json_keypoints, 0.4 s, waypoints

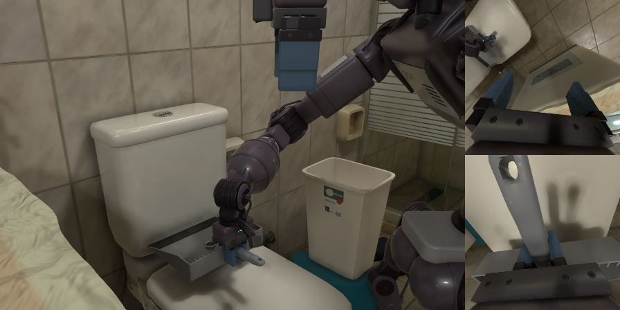R 685 60 540, -2 2 -100, 71 70 0, 22. L 584 421 1046, 2 0 -100, 0 100 0, 94. Camera 624 876 1105, 7 -94 -33, -100 -6 -2
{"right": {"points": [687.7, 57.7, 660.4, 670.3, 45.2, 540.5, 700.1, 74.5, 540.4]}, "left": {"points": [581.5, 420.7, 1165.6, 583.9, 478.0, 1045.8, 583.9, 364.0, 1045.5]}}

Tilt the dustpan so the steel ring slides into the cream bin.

{"right": {"points": [619.7, 54.7, 667.7, 609.9, 50.3, 547.7, 625.7, 62.9, 547.7]}, "left": {"points": [581.3, 420.5, 1165.6, 583.8, 477.8, 1045.8, 583.7, 363.8, 1045.5]}}
